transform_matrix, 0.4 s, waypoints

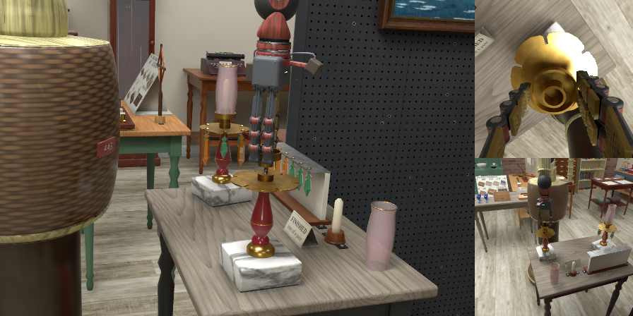R 473 135 267, 0 0 -100, -6 -100 0, 57. Base. Camera 683 -865 524, -25 93 -26, 96 27 6
matrix: 0.998 -0.058 0.004 0.473 -0.058 -0.998 0.000 0.135 0.004 0.000 -1.000 0.267; gripper: 0.057
base: 0.000 0.000 0.000

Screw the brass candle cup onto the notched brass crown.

matrix: 0.998 -0.058 0.017 0.474 -0.058 -0.998 0.010 0.134 0.017 -0.011 -1.000 0.268; gripper: 0.052
